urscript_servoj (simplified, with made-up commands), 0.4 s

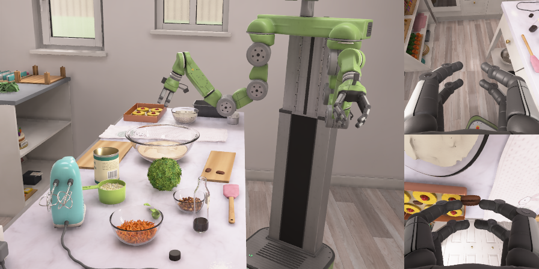R joints 64 -2 46 95 120 153 17, 306 -609 1012, 26 -35 -90, 79 61 -1, 25, tips 19 -22 131, 18 20 131, -18 12 127, -18 -11 127. L joints 26 -25 82 96 127 139 -143, 475 385 1156, 64 30 -71, 43 -90 0, 31, tips 18 24 147, 18 -23 147, -18 -24 147, -18 23 147. Torso joints 706. Base. Camera 1854 785 1519, -77 -56 -30, -60 80 3
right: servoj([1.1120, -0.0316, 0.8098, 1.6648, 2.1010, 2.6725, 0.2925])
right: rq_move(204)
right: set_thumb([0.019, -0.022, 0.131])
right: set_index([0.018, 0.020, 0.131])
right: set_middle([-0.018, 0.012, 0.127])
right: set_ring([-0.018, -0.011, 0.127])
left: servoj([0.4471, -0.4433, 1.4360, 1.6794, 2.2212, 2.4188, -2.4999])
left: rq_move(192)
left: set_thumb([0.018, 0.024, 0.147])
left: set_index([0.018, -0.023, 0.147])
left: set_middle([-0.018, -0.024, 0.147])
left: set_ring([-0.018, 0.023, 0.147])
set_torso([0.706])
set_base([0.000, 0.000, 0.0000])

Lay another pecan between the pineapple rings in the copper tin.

right: servoj([1.3590, 0.2759, 0.6443, 1.3824, 2.2281, 2.5592, 0.2604])
right: rq_move(234)
right: set_thumb([0.019, -0.017, 0.129])
right: set_index([0.018, 0.012, 0.127])
right: set_middle([-0.018, 0.011, 0.127])
left: servoj([0.4448, -0.4431, 1.4360, 1.6786, 2.2183, 2.4178, -2.4990])
left: rq_move(193)
left: set_ring([-0.018, 0.024, 0.147])
set_base([0.000, 0.000, 0.0004])
